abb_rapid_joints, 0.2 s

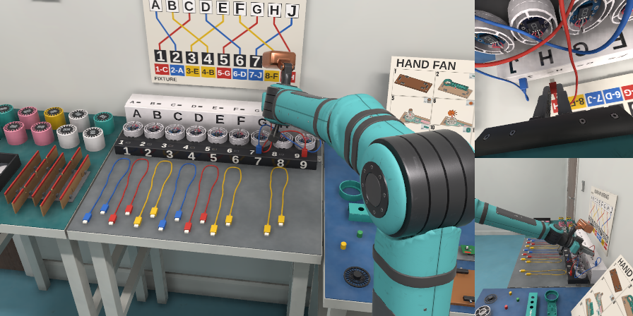R joints 16 9 105 -74 19 83, 853 -303 926, 70 -53 -47, 60 80 0, 13. Base. Camera -111 387 1607, 70 -39 -59, -49 -87 0
MoveAbsJ [16.2,9.2,105.1,-74.0,19.1,83.5], vmax, fine, tool0;
g_MoveTo 12.7;
Set_base [0.0,0.0,0.0];

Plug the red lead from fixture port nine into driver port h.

MoveAbsJ [16.3,9.3,105.3,-74.6,19.0,84.0], vmax, fine, tool0;
g_MoveTo 0.0;
Set_base [0.1,-0.3,0.0];
